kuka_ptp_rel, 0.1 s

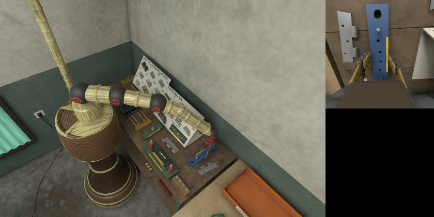R joints 32 85 -1 43 1 52 135, 717 -433 844, 1 1 -100, -21 98 0, 53. Torso joints 415. Base. Camera 113 -937 2173, 29 58 -76, 91 -41 3

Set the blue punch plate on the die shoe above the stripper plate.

PTP_REL {A1 0.00, A2 -0.50, A3 0.09, A4 0.43, A5 0.00, A6 -0.02, A7 0.00}
GRIP(43.8)
